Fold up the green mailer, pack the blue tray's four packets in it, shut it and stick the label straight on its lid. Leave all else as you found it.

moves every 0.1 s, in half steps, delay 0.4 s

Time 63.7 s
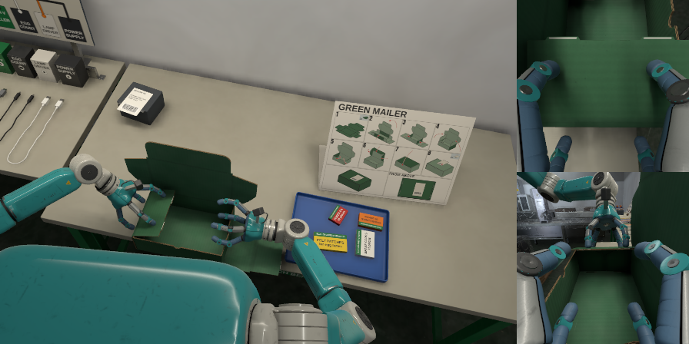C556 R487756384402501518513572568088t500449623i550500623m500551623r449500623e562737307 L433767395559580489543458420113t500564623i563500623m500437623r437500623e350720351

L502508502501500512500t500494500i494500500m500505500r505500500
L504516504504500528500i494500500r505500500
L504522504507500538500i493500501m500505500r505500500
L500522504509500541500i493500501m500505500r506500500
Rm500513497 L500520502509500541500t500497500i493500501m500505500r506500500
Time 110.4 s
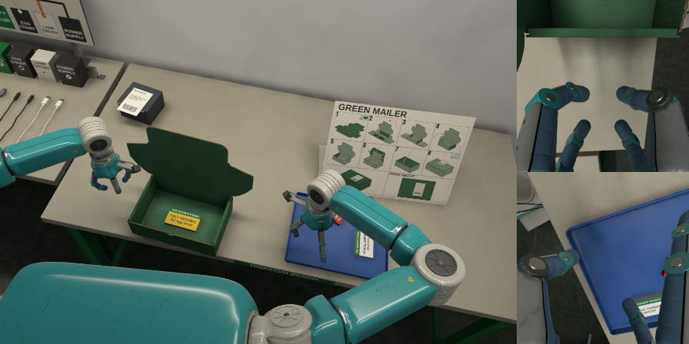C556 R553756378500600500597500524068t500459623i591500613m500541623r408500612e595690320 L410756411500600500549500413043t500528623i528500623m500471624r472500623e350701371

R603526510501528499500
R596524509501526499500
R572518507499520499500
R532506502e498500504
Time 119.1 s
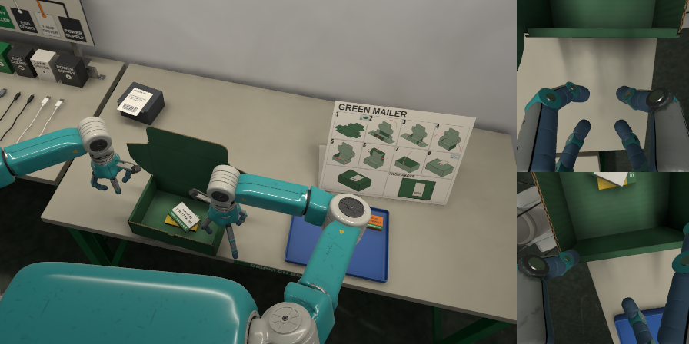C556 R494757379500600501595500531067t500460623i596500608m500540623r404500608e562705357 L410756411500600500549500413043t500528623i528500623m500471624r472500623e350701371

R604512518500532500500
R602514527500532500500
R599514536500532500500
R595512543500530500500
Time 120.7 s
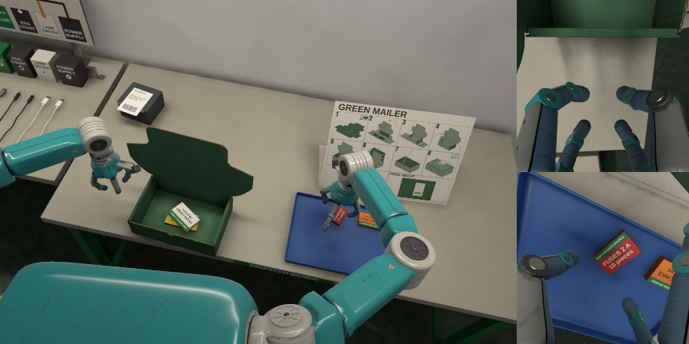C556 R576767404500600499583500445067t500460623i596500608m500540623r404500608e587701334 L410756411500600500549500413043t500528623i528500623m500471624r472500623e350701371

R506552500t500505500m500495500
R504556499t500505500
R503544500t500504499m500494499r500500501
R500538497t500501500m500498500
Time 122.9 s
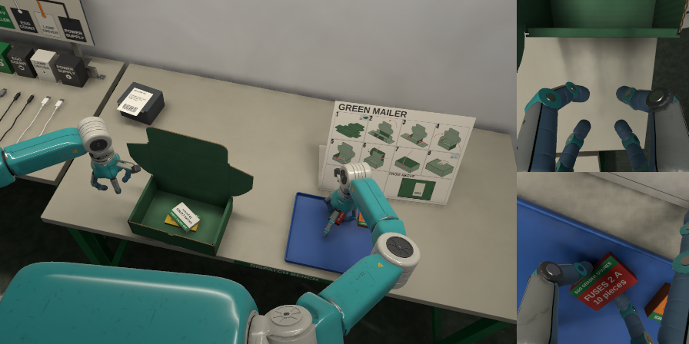C556 R579782406501600500582499443034t500477623i592500612m500524623r408500612e583709336 L410756411500600500549500413043t500528623i528500623m500471624r472500623e350701371

R417460441500472500500r506500504
R413464442499470501500i496500503r506500503
R410468442499470501500
R410468445500470500500i498500501r504500502
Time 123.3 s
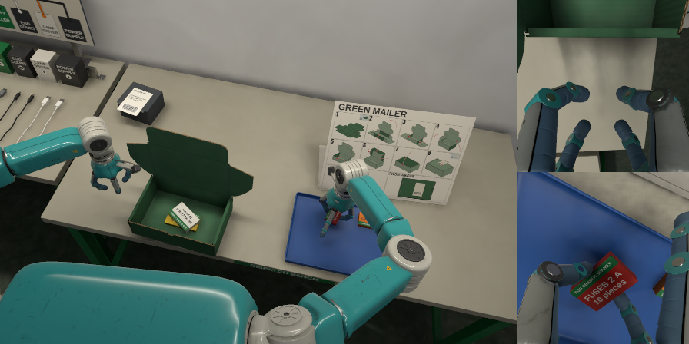C556 R572773401500600500587500451034t500477623i586500617m500524623r413500616e587704333 L410756411500600500549500413043t500528623i528500623m500471624r472500623e350701371

R408470446500468500500i502500499r505500502
R405470449499468501500
R401472456499468501500
R399474463499468501500
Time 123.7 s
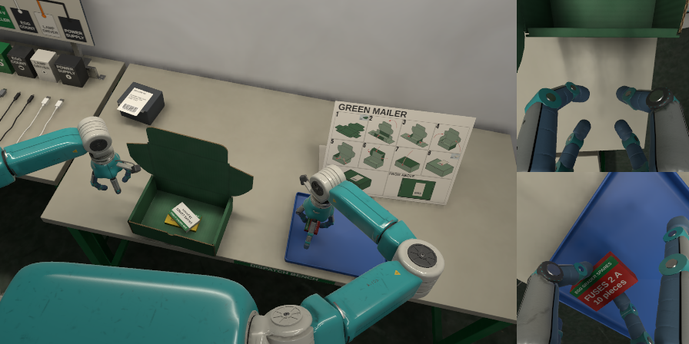C556 R553766389501600500596500471034t500477623i582500619m500524623r420500620e591700328 L410756411500600500549500413043t500528623i528500623m500471624r472500623e350701371

R399474471500466500500
R397476478500466500500
R394478489499466501500
R392482499499464501500e424506571
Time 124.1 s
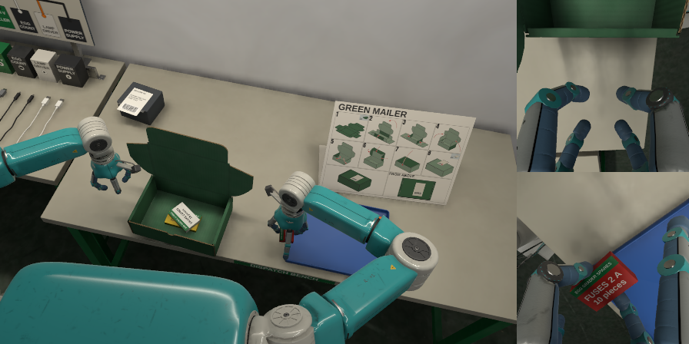C556 R532760379500600500600500495034t500477623i583500619m500524623r424500621e588700332 L410756411500600500549500413043t500528623i528500623m500471624r472500623e350701371

R393490512500464500500
R395496522500466500500
R397504531501466501500
R402510539501466501500
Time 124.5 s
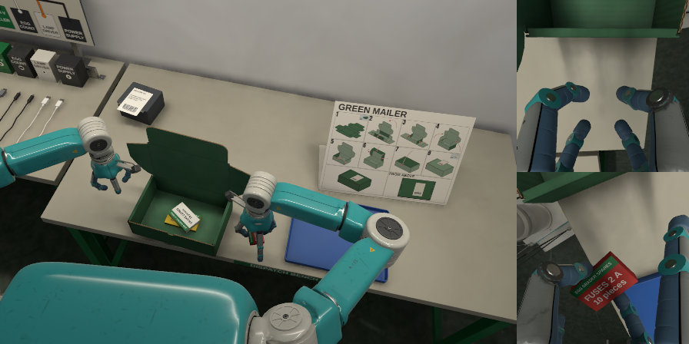C556 R509756376500600500598500521034t500477623i584500618m500524623r424500621e577703345 L410756411500600500549500413043t500528623i528500623m500471624r472500623e350701371

R406518546501466501500
R409526552501470501500
R413534554501478501500
R420538553501488501500
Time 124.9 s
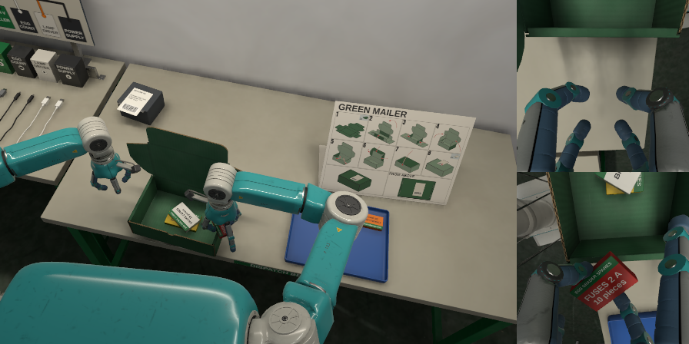C556 R487756382500600500589500545034t500477623i584500618m500524623r424500621e558704359 L410756411500600500549500413043t500528623i528500623m500471624r472500623e350701371

R436546543
R455550531
R478548515
R494542503
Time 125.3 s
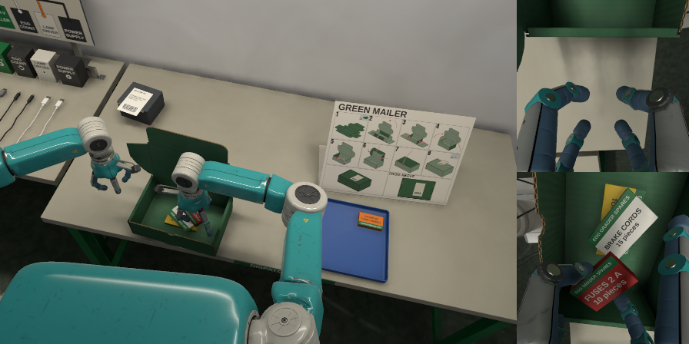C556 R467763393500600500578500562034t500477623i584500618m500524623r424500621e537706366 L410756411500600500549500413043t500528623i528500623m500471624r472500623e350701371

R500526497
hold
R499500499500500500500
hold
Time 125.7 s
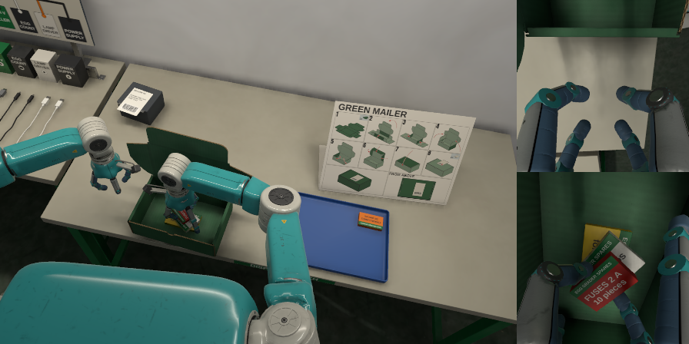C556 R459774399500600500578500563034t500477623i584500618m500524623r424500621e523710366 L410756411500600500549500413043t500528623i528500623m500471624r472500623e350701371

hold
Rt500510496m500485494
Rt500504499m500495499
Rt500499500m500501500
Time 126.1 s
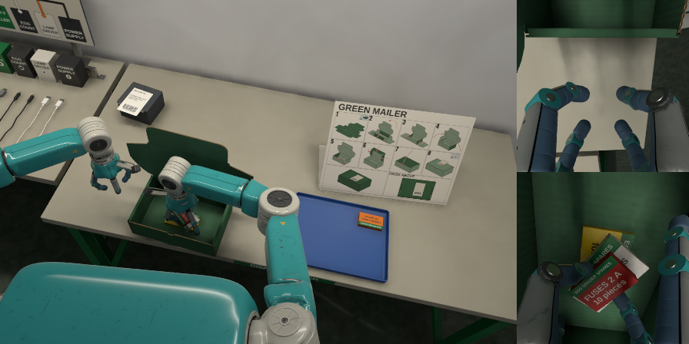C556 R459776399500600500578500563033t500477623i584500618m500524622r424500621e522712366 L410756411500600500549500413043t500528623i528500623m500471624r472500623e350701371

Rt500498500m500502500
Rt500497500m500503500
Rt500496499m500505500
Rt500487500i506500496m500515501r491500495
R503498497t500487500i508500494m500518501r486500492
Rt500491500i506500496m500519501
Ri508500494m500515501r487500492
R500492497m500502500r491500494
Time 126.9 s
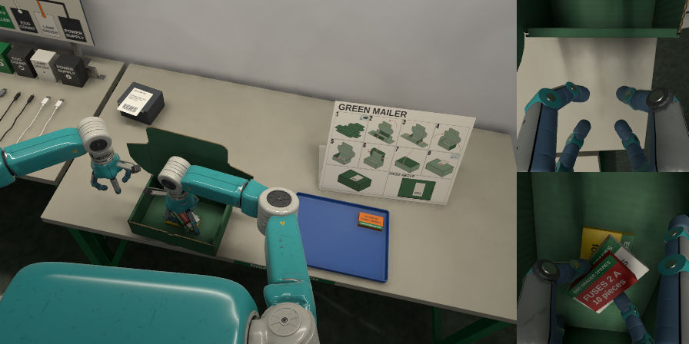C556 R459776399500600500578500563041t500472623i584500618m500526622r424500621e522712366 L410756411500600500549500413043t500528623i528500623m500471624r472500623e350701371

R502464496500502500500i504500497m500496500r494500495
R509436492500506500500i503500497m500494500
R528428474500520500500i503500497r499500499
R548434455500532500500
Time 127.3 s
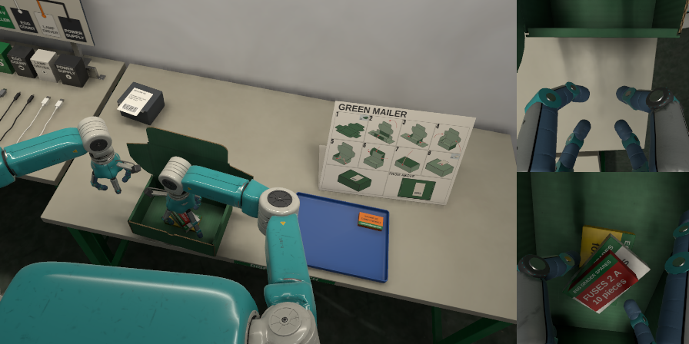C556 R459776399500600500578500563070t500461623i592500613m500545623r408500612e523712366 L410756411500600500549500413043t500528623i528500623m500471624r472500623e350701371

R558444451500536500500r498500498
R561450451499538499500r497500497e570494490
R561456457499540499500r497500497
R562462461499540499500
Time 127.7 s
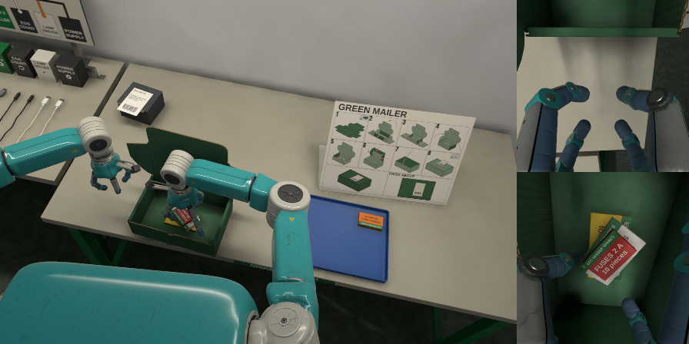C556 R463764396500600500584500554065t500461623i595500610m500540623r407500611e528707367 L410756411500600500549500413043t500528623i528500623m500471624r472500623e350701371

R565468464499538499500
R565474467499538499500
R566480471500538500500
R567482473500538500500
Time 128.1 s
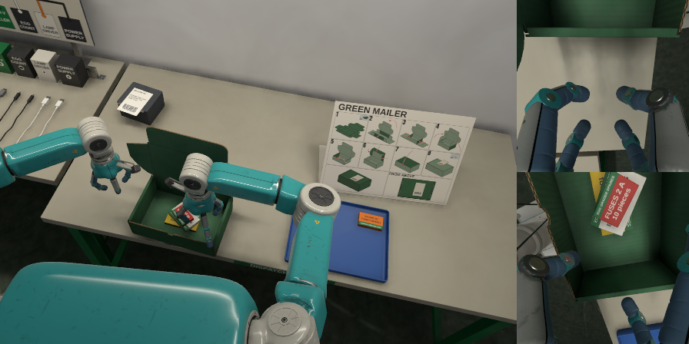C556 R478753385500600500597500524065t500461623i596500609m500539623r407500611e547704364 L410756411500600500549500413043t500528623i528500623m500471624r472500623e350701371

R569486477499538499500
R571490483499538499500
R574494485500538500500
R577498488500538500500
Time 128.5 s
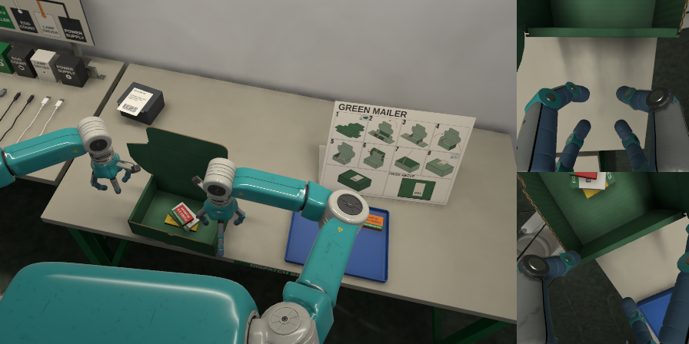C556 R491750379500600501600500500065t500461623i596500608m500539623r406500611e558703360 L410756411500600500549500413043t500528623i528500623m500471624r472500623e350701371

R577500491500538500500
R577504497500538500500
R579506500499538499500
R582508503499538499500
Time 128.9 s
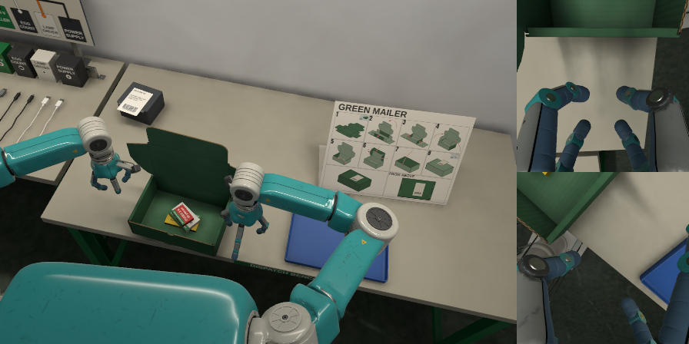C556 R507748375500600500596500471065t500461623i596500608m500539623r406500611e572702351 L410756411500600500549500413043t500528623i528500623m500471624r472500623e350701371

R583508507500538500500
R583512510500538500500
R586514513500538500500
R586514516500538500500
